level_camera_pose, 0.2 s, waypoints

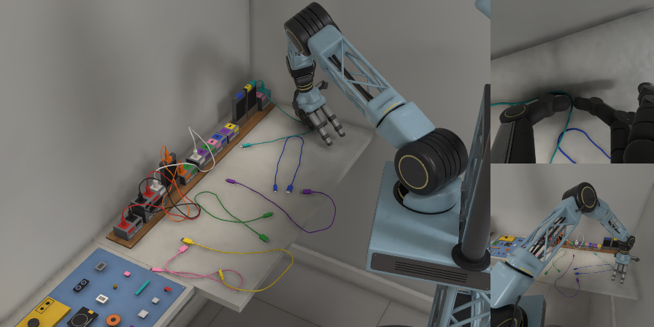R 228 1458 2091, 22 98 -1, 60 -14 -79, 4, tips 0 -16 157, 30 117 163, 0 12 159, -30 115 165. Base. Camera 2290, -1 61 79, 100 2 0
R557864773522598499560486421004t500500500i500500500m500500500r500500500 B500500500

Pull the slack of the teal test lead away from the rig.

R557864773522598499560486421020t500493502i500508494m500509501r500510492
